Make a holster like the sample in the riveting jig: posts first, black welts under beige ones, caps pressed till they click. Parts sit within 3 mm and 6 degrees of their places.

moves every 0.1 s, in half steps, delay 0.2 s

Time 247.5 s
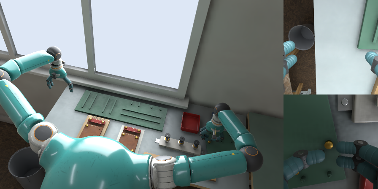C545 R612775452500600500403500524014t500483630i512515630m488515631e617703379 L408754511500600500597500476105t500562645i512439647m488439647e367686449

R525492515500468500500
R529498518500466500500
R531500518500464500500
R531500518500464500500
R531500518500464500500
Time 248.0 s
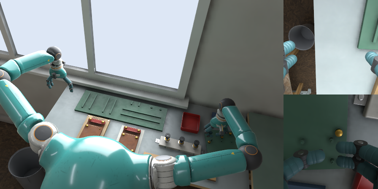C545 R618770455500600500400500501014t500483630i512515630m488515631e617704381 L408754511500600500597500476105t500562645i512439647m488439647e367686449

R531500518500464500500
R531502518500464500500
R531502518500464498500
R527506516500466498500
R522510513500470500500
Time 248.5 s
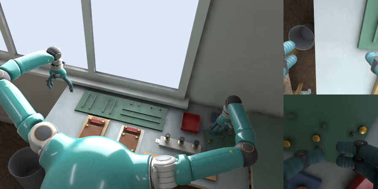C545 R626770460499600500406499467014t500483630i512515630m488515631e616707386 L408754511500600500597500476105t500562645i512439647m488439647e367686449

R513518509500482500500
R507524506
R504522501
R500512498
hold
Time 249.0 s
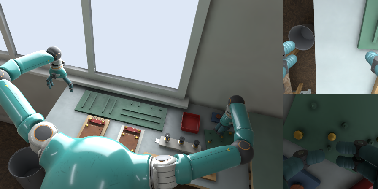C545 R631775464500600500415500448014t500483630i512515630m488515631e615711391 L408754511500600500597500476105t500562645i512439647m488439647e367686449

R500502500
hold
hold
hold
R499508494
R500516488
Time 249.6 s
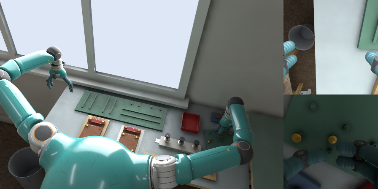C545 R631776463500600500415500448014t500483630i512515630m488515631e615711391 L408754511500600500597500476105t500562645i512439647m488439647e367686449

R502520490e502496492
R501518494
R500514498
R500510500
hold
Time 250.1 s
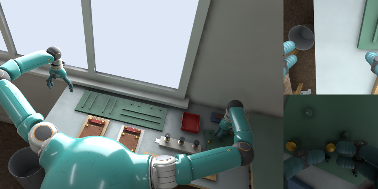C545 R632780461500600500415500448014t500483630i512515630m488515631e616712389 L408754511500600500597500476105t500562645i512439647m488439647e367686449

hold
Rt500504500i500496501m500495500
hold
Rt500504500i500495500m500494500
Rt500504500i500494500m500494500
Rt500499499i500499499m500494499
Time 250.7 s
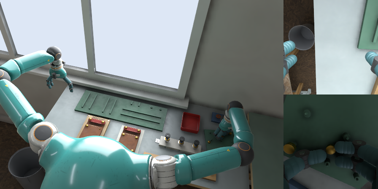C545 R632781462500600500415500448009t500486630i512512631m488512631e616712389 L408754511500600500597500476105t500562645i512439647m488439647e367686449

Rt500500499i500498499m500499499
R500502500t500502497i500497497m500500498
Rt500503498
Rt500502499i500498499m500501500
hold
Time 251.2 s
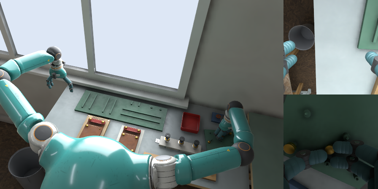C545 R632781462500600500414500448005t500487629i512511631m488507630e616712389 L408754511500600500597500476105t500562645i512439647m488439647e367686449

hold
Ri500497498
hold
hold
R500488500
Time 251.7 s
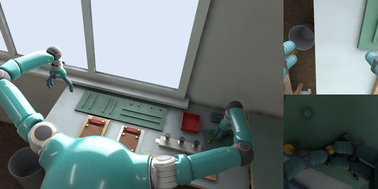C545 R632781462500600500415500448005t500487629i512511631m488507630e616712389 L408754511500600500597500476105t500562645i512439647m488439647e367686449

R500470500
R500442502
R494420501
R475416501500502500500
R451428500500506500500
